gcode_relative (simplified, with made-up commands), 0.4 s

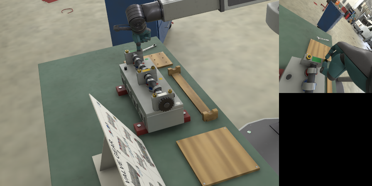R 702 -198 148, 0 1 -100, -37 -93 -1, 0, tips 18 35 104, 18 61 105, 7 32 70, -8 29 65, -17 31 57. Base. Camera 1052 1185 850, -19 -81 -55, -95 30 -12

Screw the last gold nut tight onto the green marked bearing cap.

G91 G1 X-0.8 Y-1.7 Z0.8 A-0.1 B0.3 C47.9 S3.2
M100 (thumb) 0.1 -4.5 0.3
M100 (index) -1.0 2.4 0.0
M100 (middle) 0.0 0.9 8.0
M100 (ring) 0.0 -0.5 3.6
M100 (little) -0.6 -0.8 4.3
